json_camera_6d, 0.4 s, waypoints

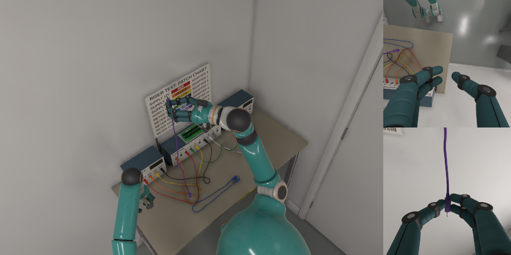R -65 -75 974, -88 -23 42, -45 68 -58, 5, tips 0 -10 144, 12 13 145, -12 12 146. L -198 325 1198, 4 64 76, -73 54 -42, 16, tips 0 17 145, 12 -16 146, -12 -17 147. Base. Camera 2305, -8 -67 -74
{"right": {"position": [-0.065, -0.075, 0.974], "rotation": [0.152, 0.698, 0.699, -0.454, 0.678, -0.578], "gripper": 0.005, "thumb": [0.000, -0.010, 0.144], "index": [0.012, 0.013, 0.145], "middle": [-0.012, 0.012, 0.146]}, "left": {"position": [-0.198, 0.325, 1.198], "rotation": [0.681, 0.544, -0.490, -0.731, 0.538, -0.419], "gripper": 0.016, "thumb": [0.000, 0.017, 0.145], "index": [0.012, -0.016, 0.146], "middle": [-0.012, -0.017, 0.147]}, "base": [0.000, 0.000, 0.000]}

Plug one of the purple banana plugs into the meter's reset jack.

{"right": {"position": [-0.065, -0.075, 0.974], "rotation": [0.152, 0.698, 0.699, -0.454, 0.678, -0.578], "gripper": 0.000, "thumb": [0.000, 0.012, 0.132], "index": [0.012, -0.009, 0.134], "middle": [-0.012, -0.009, 0.135]}, "left": {"position": [-0.198, 0.325, 1.198], "rotation": [0.681, 0.544, -0.490, -0.731, 0.538, -0.419], "gripper": 0.016, "thumb": [0.000, 0.017, 0.146], "index": [0.012, -0.016, 0.146], "middle": [-0.012, -0.016, 0.146]}, "base": [0.000, 0.000, 0.000]}
